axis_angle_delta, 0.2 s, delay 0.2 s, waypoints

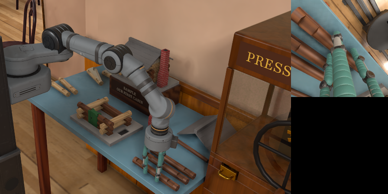R 287 -532 22, -1 1 -100, -100 0 1, 54. Base. Camera -585 -1221 997, 65 57 -50, 69 -73 7

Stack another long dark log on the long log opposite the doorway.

position: 0.0 0.0 -0.1; rotation: -0.90 -0.42 0.13 0.1; gripper: 2.9
base: 0.0 0.0 0.0
